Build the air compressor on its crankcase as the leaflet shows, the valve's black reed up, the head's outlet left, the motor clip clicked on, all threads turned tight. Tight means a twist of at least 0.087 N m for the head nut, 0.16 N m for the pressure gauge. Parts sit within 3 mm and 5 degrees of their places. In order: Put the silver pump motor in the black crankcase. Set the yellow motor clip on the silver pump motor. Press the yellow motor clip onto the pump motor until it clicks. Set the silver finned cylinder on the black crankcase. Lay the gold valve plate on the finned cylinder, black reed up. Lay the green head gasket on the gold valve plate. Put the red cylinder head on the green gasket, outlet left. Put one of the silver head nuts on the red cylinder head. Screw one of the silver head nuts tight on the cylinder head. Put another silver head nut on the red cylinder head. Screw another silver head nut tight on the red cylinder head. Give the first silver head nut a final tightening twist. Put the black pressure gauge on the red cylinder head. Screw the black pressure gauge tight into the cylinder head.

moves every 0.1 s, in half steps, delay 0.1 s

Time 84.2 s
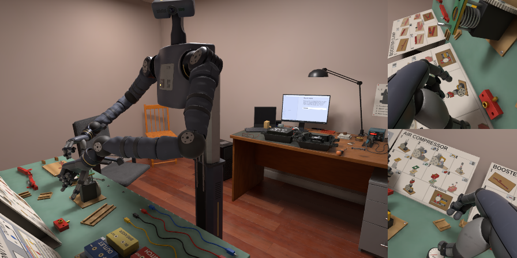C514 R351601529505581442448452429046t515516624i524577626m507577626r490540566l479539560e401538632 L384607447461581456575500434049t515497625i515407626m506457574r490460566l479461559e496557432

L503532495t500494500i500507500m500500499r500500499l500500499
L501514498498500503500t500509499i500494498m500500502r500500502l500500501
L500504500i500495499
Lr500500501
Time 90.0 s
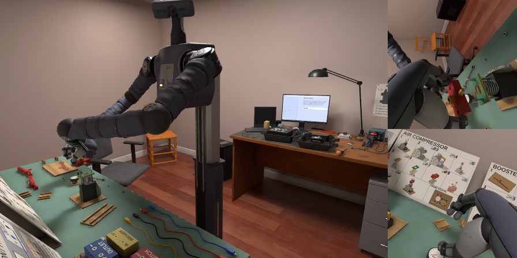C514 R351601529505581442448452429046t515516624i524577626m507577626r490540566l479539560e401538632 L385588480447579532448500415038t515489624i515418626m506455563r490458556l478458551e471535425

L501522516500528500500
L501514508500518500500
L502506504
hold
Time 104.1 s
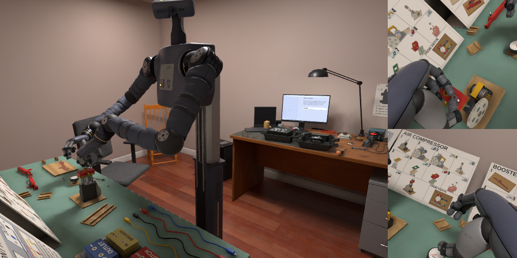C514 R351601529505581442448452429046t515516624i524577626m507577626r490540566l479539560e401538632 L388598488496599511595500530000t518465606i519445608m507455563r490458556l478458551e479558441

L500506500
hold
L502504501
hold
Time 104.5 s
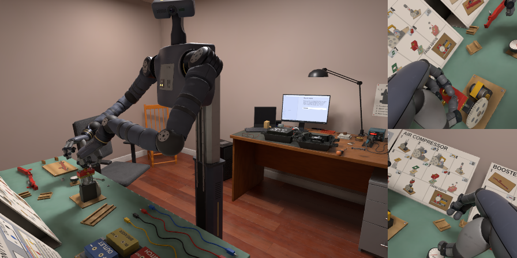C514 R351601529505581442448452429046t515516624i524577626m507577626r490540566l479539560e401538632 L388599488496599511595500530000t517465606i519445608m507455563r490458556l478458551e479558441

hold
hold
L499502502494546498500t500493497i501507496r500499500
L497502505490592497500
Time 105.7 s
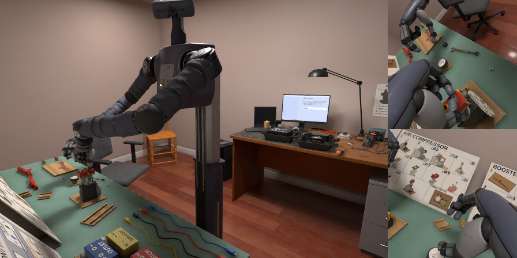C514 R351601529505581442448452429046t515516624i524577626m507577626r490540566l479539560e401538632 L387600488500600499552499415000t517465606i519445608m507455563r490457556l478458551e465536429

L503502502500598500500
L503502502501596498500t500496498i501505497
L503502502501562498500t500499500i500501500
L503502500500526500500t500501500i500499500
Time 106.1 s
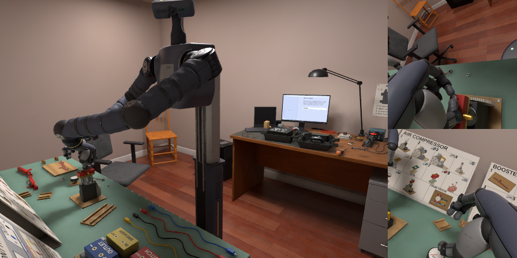C514 R351601529505581442448453429046t515516624i524577626m507577626r490540566l479539560e401538632 L387599489500600500481500402000t518466606i519445608m507455563r490457556l478458551e453534441

L503500500499510502500t500503500i500497500
L502498501498492499500t500504500i499495500
L498498499498444499500t500504501e537504455
L498500496500406500500t500501500i499496500m500501504r500502503l500502503
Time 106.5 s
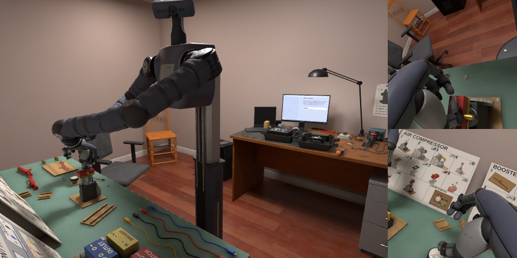C514 R351601529505581442448452429046t515516624i524577626m507577626r490540566l479539560e401538632 L388599490500600500483500401006t517469606i518441608m507455563r490457556l478458551e451534443

L501498496502400501500t500499500m500501506r500503504
L501496496502406501500i500498500m500500506r500502506l501502506
L501498498502410501500m500500506l500500504e555524471
L500500503500412503500m500500506l500500502e562560500
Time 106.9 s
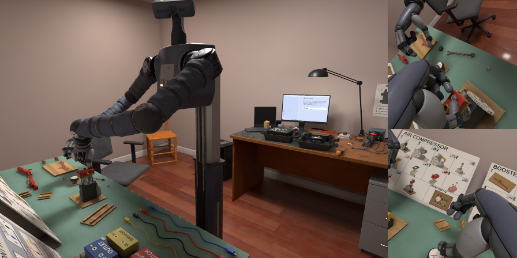C514 R351601529505581442448452429046t515516624i524577626m507577626r490540566l479539560e401538632 L387599488501600500552499414007t517469606i518438608m507456569r490460561l478460555e464535430

L500500500499412502500r500500502l500500502e559576520
L499498494499408502500r500500502
L502498494499404502500r500500502
L501500496499398502500t500495500i500505500r500500502l501501502
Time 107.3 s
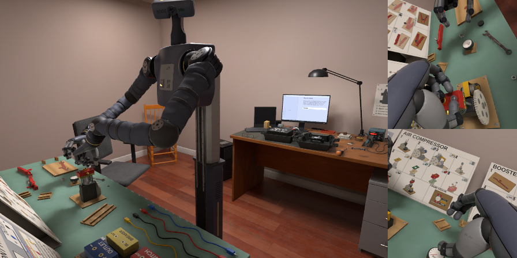C514 R351601529505581442448452429046t515516624i524577626m507577626r490540566l479539560e401538632 L387599488500600500594500465007t517469606i518438608m507456574r490460564l478460558e475548432

L501504498498388499500
L501504498498406499500i500505500
L500502500497452500500t501502500i501505500
R500500500 L500502497497488500500t500503500i500505500
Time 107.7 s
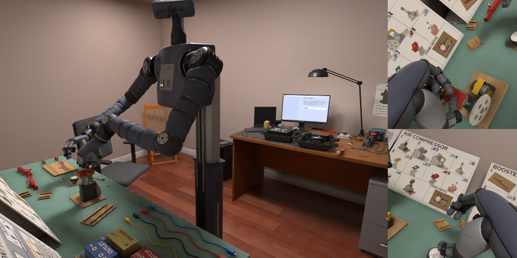C514 R351601530505581442448452429046t515516624i524577626m507577626r490540566l479539560e401538632 L388600488500600501595500532000t517465607i518443608m507456574r490460566l479461560e477561447

L501502496498502499500i501505500
L502502497498504499500t500498499i500502498
L503502500498506499500t501495498i501503497m500500497r500500498l500499498
L502502501500526500500t501494497i501504496r500500497l501500497
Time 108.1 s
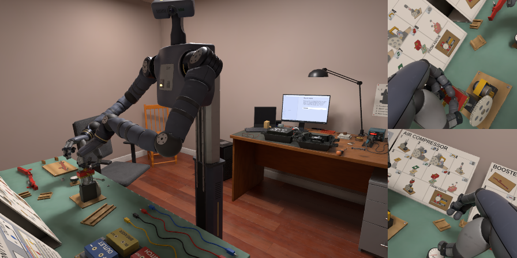C514 R351601529505581442448453429046t515516624i524577626m507577626r490540566l479539560e401538632 L388600488500600500595500532001t517467606i519446608m507456574r490460566l479461560e477561448

L499502502500566500500t500494497i501506496m500500497r500500497l501500497
L499502502500596500500t500495498i501506497m500500497r500500497l501500497
L499502502501604498500m500500497r500500497
L500502503501600498500t501494497i502507496m500500497r500500497l500500498
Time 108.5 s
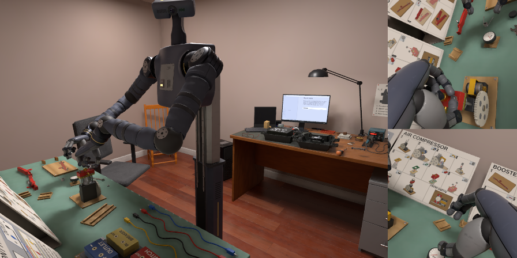C514 R351601529505581442448452429046t515516624i524577626m507577626r490540566l479539560e401538632 L387600488500600499598500480000t517466606i519445608m507456569r490460562l479461556e478556439

L500502503500592500500t501493497i502508496m500500497r500500497l500500498
L500502503500588500500i501508496m500500497l500500498
L502502504501588498500m500500497r500499498l500499498e451454500
L502502504501588498500m500500497
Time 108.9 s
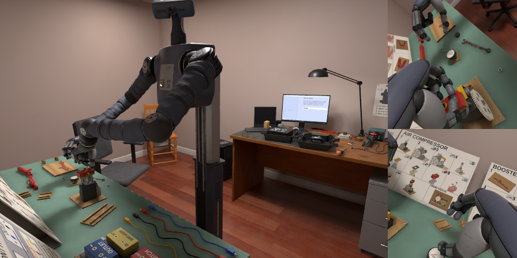C514 R351601529505581442448452429046t515516624i524577626m507577626r490540566l479539560e401538632 L387600488500600499564499423000t518466606i519445608m507456566r491460559l479461553e471543431

L500502503503592500500
L502502504500600500500m500499498r499499499l500499499
L503502502500602500500t500495497i501506497m500499499
L503502502501570498500t500498499i500502499m500500501r500500499
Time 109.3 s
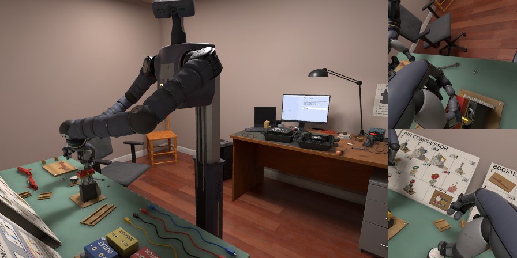C514 R351601529505581442448452429046t515516624i524577626m507577626r490540566l479539560e401538632 L387600489499600499499499400000t518466607i519445608m507455563r490459557l479459552e458538438

L502502501501530498500t500501500i500499500r501501501l500501501
L502500501500510500500t500502500i500497500
L502498501498500499500t499504501i499496500
L498498499498456499500t499505500i499496500e529508466
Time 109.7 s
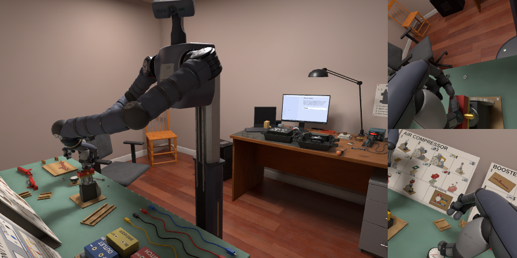C514 R351601529505581442448452429046t515516624i524577626m507577626r490540566l479539560e401538632 L388599489499600500476500403003t518467606i519443608m507456564r491460558l478460552e452536444

L497500498498410499500
L502500494500394500500
L502498497502396501500t500498500i499497500m500501504r500500502l500500502
L503500500502402501500t500497500i500497500m500500506l501502503e573550483
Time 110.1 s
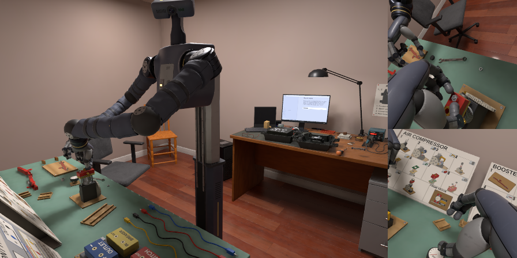C514 R351601529505581442448453429046t515516624i524577626m507577626r490540566l479539560e401538632 L387599489500600499536499407008t517472606i518440608m507456564r491460558l478460553e462538434

L500498500502404501500i500498500m499500506r499499504l501501505e574580516
L500500497499402502500m499500506r499500504
L500500497499400502500r500501503l500500503e545564540
L501498496499398502500t500498500i500503500m500500503r500501504l500500502
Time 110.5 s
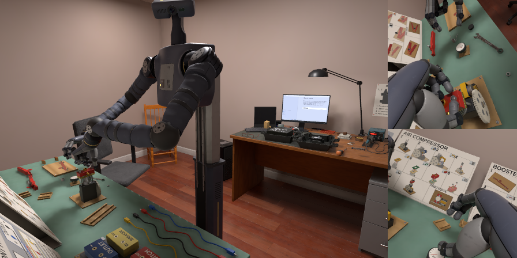C514 R351601529505581442448452429046t515516624i524577626m507577626r490540566l479539560e401538632 L388600488501600500584499445007t517469606i518438608m506456571r490459562l479461557e476551435

L502500497499390502500t500495500i500505500r500500503
L502502497499386502500i500505500
L501502498499422502500i501505500
Lt500503500i501506500
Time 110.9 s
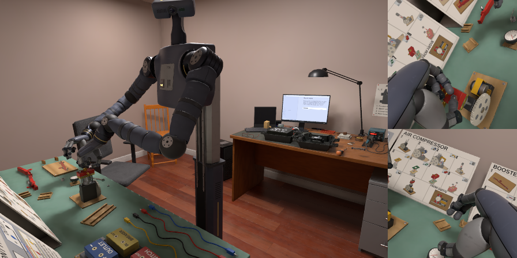C514 R351601529505581442448452429046t515516624i524577626m507577626r490540566l479539560e401538632 L388600488500600501596500528001t517465607i518442608m506457574r490460566l479461559e480564450

L500502497i501506500
L500502497498502499500t500501499i500501499
L503502500498506499500t500496498i500502497m500500499r500500499l500499499
L504502501498508499500m500500497r500500497l500499498
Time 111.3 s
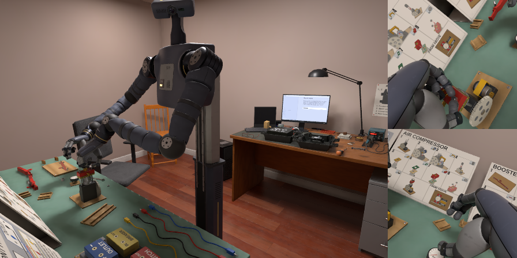C514 R351601529505581442448453429046t515516624i524577626m507577626r490540566l479539560e401538632 L387600488500600500595500533001t517467606i519446608m506457574r490460566l479461559e479565454

L502502501500540500500t501496499i501503499l501500497
L499502502500584500500i501505498m500500497r500500497l501500498e502460425
L499502502501604498500t501496498i501506497m500500497r500500497l500500498
L499502502501604498500t501495498m500500497r500500497l500500498
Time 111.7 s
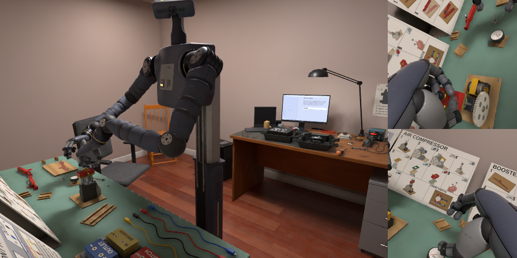C514 R351601530505581442448452429046t515516624i524577626m507577626r490540566l479539560e401538632 L388600488500600499600500502000t517466606i519445608m506456571r490460563l479461557e480561445

L499502502502600501500t501495497i501507496m500500497r500500497l500500498
L500502503502598501500t501494497m500500497r500500497l501499498
L500502503503596500500
L500502503501596498500i501507497m500500497r500499498l500499498
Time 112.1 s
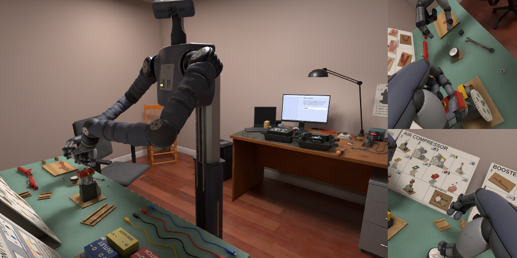C514 R351601529505581442448452429046t515516624i524577626m507577626r490540566l479539560e401538632 L387600489500600499568499427000t517466606i519445608m506456566r490460559l479460554e474548434

L500502503500598500500e431462525
L500502503500604500500
L500502503501606498500t500495497i501505497m500499499r500499499l500499499
L500502503503574500500t500498499i500502499r499500500l500499500
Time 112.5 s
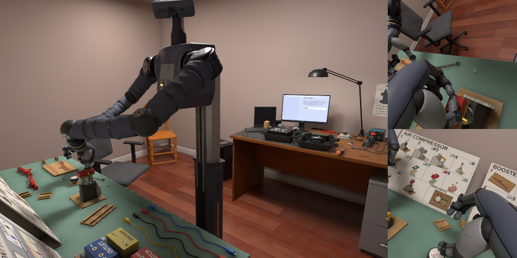C514 R351601529505581442448452429046t515516624i524577626m507577626r490540566l479539560e401538632 L388600489500600499501499400000t518466606i519445608m506456564r491459557l479459552e460540438

L500502503503534500500t500501500i500499500m500500501r500500501l500500501
L502502501500510500500t499502500i499498500l500501501
Lt499504501i499496500
L499502502t499504500i499496500
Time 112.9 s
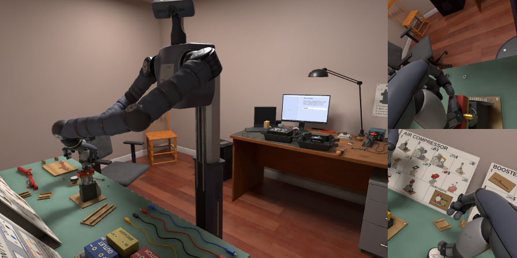C514 R351601529505581442448452429046t515516624i524577626m507577626r490540566l479539560e401538632 L388600489500600500476500403001t518467606i519444608m506456564r490459558l478459553e452538445

Lt500504501
Lt499504501
L498500499500504500500
L500498497500500500500
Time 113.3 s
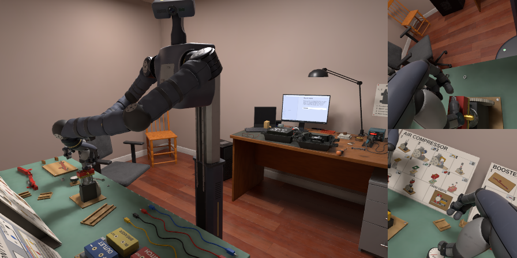C514 R351601530505581442448452429046t515516624i524577626m507577626r490540566l479539560e401538632 L388600490500600500476500403006t519469606i518440608m506456565r491459558l478459553e452538445

L497498498500460500500t498503501e528506468
L497500498500414500500
L499500494500394500500
L503498495502396501500t500499500i500498500m500500501r500501501l501500501
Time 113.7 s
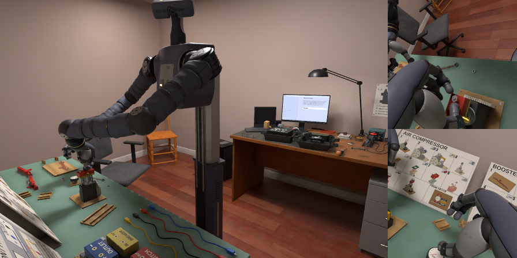C514 R351601530505581442448452429046t515516624i524577626m507577626r490540566l479539560e401538632 L387600489500600499516499401009t517472607i518440608m506456565r491459558l478459553e458539439

L503498500503402502500t501496500m500501505r500502503l501501504e575552484
L500500500502404501500m500500506r500502503e569566510
L498500499500404500500m500500506r499499504l500501504
L500498497499402502500m500500505r499499504
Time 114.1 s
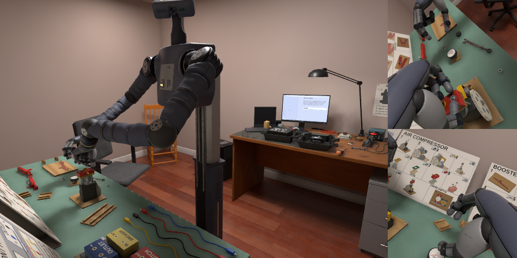C514 R351601529505581442448452429046t515516624i524577626m507577626r490540566l479539560e401538632 L388600488501600500572499430007t517470607i518438608m506457569r491461561l479460556e473549434

L502500497499398502500t500499499i500502500r500499504l500500503
L502502497499392502500t500495499i500505500l500500502
L501502498499386502500t500495500
L502502501499418502500i501505500
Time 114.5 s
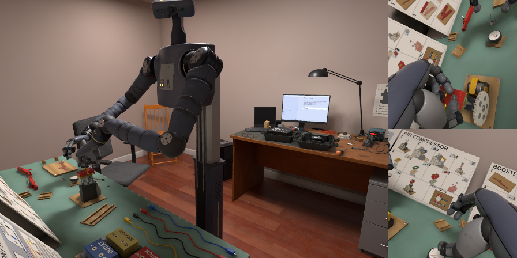C514 R351601529505581442448453429046t515516624i524577626m507577626r490540566l479539560e401538632 L388600487500600501600500509002t518466606i518441608m506457574r490460566l479461560e480560444

L502502501497466500500t500502500i500505500
L500502497i500505500
L500502497498504499500t500500499i500501499
Lt501496498i501502498m500500498r500500498l500500498
